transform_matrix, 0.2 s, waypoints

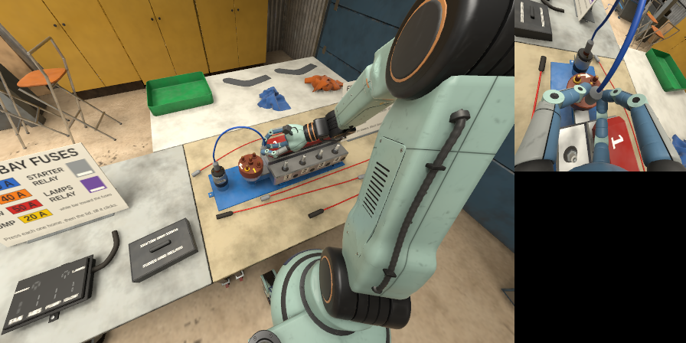R 437 8 236, 39 77 -50, 89 -45 0, 12, tips 0 -24 149, 5 7 144, -6 7 144. Base. Head -20 55. Camera 38 185 697, 54 -20 -82, -34 -94 0
matrix: 0.229 0.891 0.391 0.437 0.445 -0.453 0.772 0.008 0.866 -0.003 -0.501 0.236; gripper: 0.012; thumb: 0.000 -0.024 0.149; index: 0.005 0.007 0.144; middle: -0.006 0.007 0.144
base: 0.000 0.000 0.000
head: -0.348 0.959

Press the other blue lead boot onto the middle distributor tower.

matrix: 0.229 0.892 0.389 0.437 0.446 -0.452 0.773 0.008 0.865 -0.004 -0.501 0.236; gripper: 0.000; thumb: 0.000 -0.004 0.140; index: -0.008 -0.006 0.133; middle: 0.007 -0.006 0.133
